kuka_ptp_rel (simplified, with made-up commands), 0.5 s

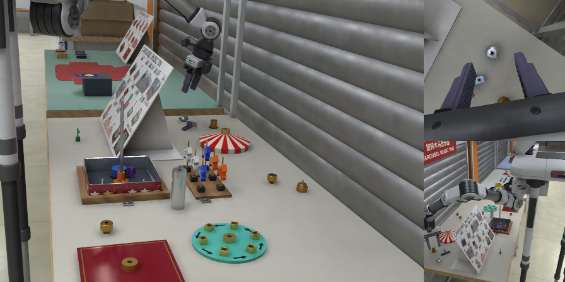R joints -58 119 129 94 67 71 25, 687 267 124, -22 22 -95, 70 72 0, 50. Torso joints 677. Base. Camera 224 -1417 509, 30 90 -31, 95 -29 7

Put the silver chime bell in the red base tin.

PTP_REL {A1 -1.99, A2 -8.94, A3 -4.18, A4 -1.11, A5 9.46, A6 2.68, A7 -3.57}
SET_torso({t1 0.8})
